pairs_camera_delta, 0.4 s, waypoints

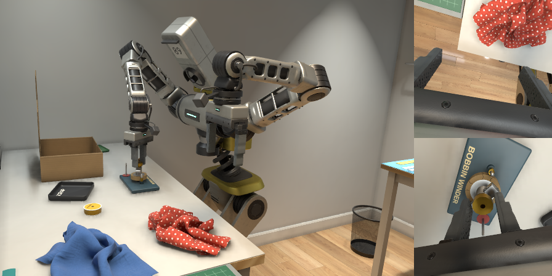R -246 89 1293, -5 97 23, -45 18 -87, 33. L 40 37 854, -5 97 23, -50 -22 84, 110. Base. Camera 477, 5 -97 -23

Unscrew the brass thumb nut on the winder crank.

R: rotation rx=-0.3 ry=+5.9 rz=+1.4 | L: position x=+0 y=+0 z=+0 | base forward=+0 left=+0 turn_left=+0.0
